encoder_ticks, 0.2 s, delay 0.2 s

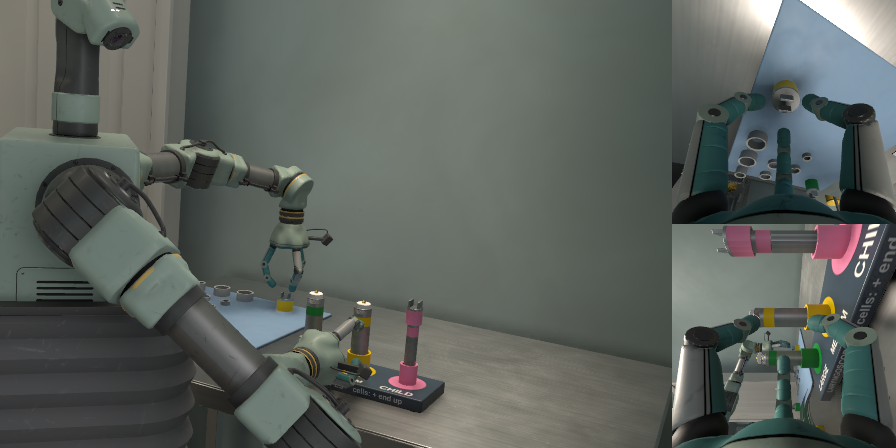R joints 48 27 -91 115 -31 -51 -44, 488 88 100, 70 71 0, -36 35 -87, 62, tips 0 -39 146, 34 19 147, -34 19 147. L joints 93 58 -112 42 -103 94 -125, 516 622 74, 0 0 -100, 19 -98 0, 49, tips 0 32 146, 28 -16 147, -28 -16 147. Torso joints 435. Base. Camera 33 -1167 520, 31 94 -16, 95 -30 8
2594,2360,1011,3359,1692,1467,1552,62,0,-39,146,34,19,147,-34,19,147,3110,2705,773,2528,881,3116,630,49,0,32,146,28,-16,147,-28,-16,147,435,0,0,2048

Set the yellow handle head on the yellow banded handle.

2594,2360,1011,3359,1692,1467,1553,62,0,-39,146,34,20,147,-34,19,147,3113,2709,772,2545,878,3114,643,48,0,33,146,28,-16,146,-28,-17,147,435,0,0,2048
